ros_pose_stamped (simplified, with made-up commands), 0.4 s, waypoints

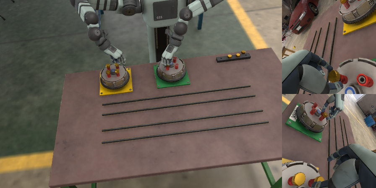R 434 -305 158, -1 0 -100, 50 87 0, 35, tips 12 6 105, 12 72 106, 5 36 62, -9 34 55. L 453 -44 122, 0 1 -100, -69 73 1, 18, tips 13 -18 104, 13 -60 105, 6 -36 62, -8 -34 55. Base. Camera 1397 -192 1052, -63 -1 -78, 9 99 -9
right_pose: {position: {x: 0.4339, y: -0.3049, z: 0.1578}, orientation: {x: -0.257, y: -0.967, z: 0.001, w: 0.003}}
right_gripper: {position: 0.0352}
right_thumb: {thumb_x: 0.0124, thumb_y: 0.0063, thumb_z: 0.1047}
right_index: {index_x: 0.0121, index_y: 0.0721, index_z: 0.1057}
right_middle: {middle_x: 0.0051, middle_y: 0.0361, middle_z: 0.0618}
right_ring: {ring_x: -0.0085, ring_y: 0.0340, ring_z: 0.0552}
left_pose: {position: {x: 0.4529, y: -0.0435, z: 0.1225}, orientation: {x: -0.370, y: 0.929, z: 0.004, w: 0.000}}
left_gripper: {position: 0.0176}
left_thumb: {thumb_x: 0.0129, thumb_y: -0.0180, thumb_z: 0.1043}
left_index: {index_x: 0.0128, index_y: -0.0602, index_z: 0.1052}
left_middle: {middle_x: 0.0055, middle_y: -0.0362, middle_z: 0.0622}
left_ring: {ring_x: -0.0081, ring_y: -0.0337, ring_z: 0.0552}
base: {forward: 0.0000, left: 0.0000, turn_left: 0.000}

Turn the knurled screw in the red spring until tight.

right_pose: {position: {x: 0.4341, y: -0.3047, z: 0.1578}, orientation: {x: -0.257, y: -0.967, z: 0.001, w: 0.003}}
right_gripper: {position: 0.0356}
right_thumb: {thumb_x: 0.0125, thumb_y: 0.0064, thumb_z: 0.1047}
right_index: {index_x: 0.0122, index_y: 0.0723, index_z: 0.1057}
right_middle: {middle_x: 0.0049, middle_y: 0.0361, middle_z: 0.0612}
right_ring: {ring_x: -0.0086, ring_y: 0.0340, ring_z: 0.0545}
left_pose: {position: {x: 0.4412, y: -0.0331, z: 0.1234}, orientation: {x: -0.370, y: 0.929, z: 0.004, w: 0.000}}
left_gripper: {position: 0.0190}
left_thumb: {thumb_x: 0.0129, thumb_y: -0.0170, thumb_z: 0.1042}
left_index: {index_x: 0.0127, index_y: -0.0607, index_z: 0.1052}
left_middle: {middle_x: 0.0055, middle_y: -0.0363, middle_z: 0.0624}
left_ring: {ring_x: -0.0082, ring_y: -0.0337, ring_z: 0.0553}
base: {forward: 0.0001, left: 0.0000, turn_left: 0.000}
